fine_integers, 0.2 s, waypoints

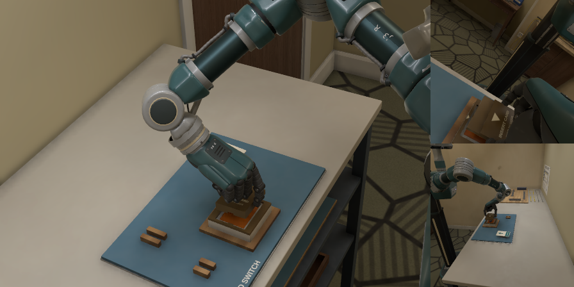R 421 -211 83, -9 -9 -99, -97 21 7, 36, tips 16 12 124, 15 81 125, 7 45 63, -10 43 56, -22 42 51. Camera 161 612 920, 26 -72 -64, -95 -30 -6
42109,-21060,8309,18949,-23414,258,3617,1565,1200,12431,1459,8090,12524,652,4544,6259,-989,4329,5600,-2199,4201,5065

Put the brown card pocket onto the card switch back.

42128,-20993,6847,19019,-23375,319,2082,1713,3492,12038,1662,5845,12156,654,4546,6250,-999,4351,5595,-2165,4203,5056
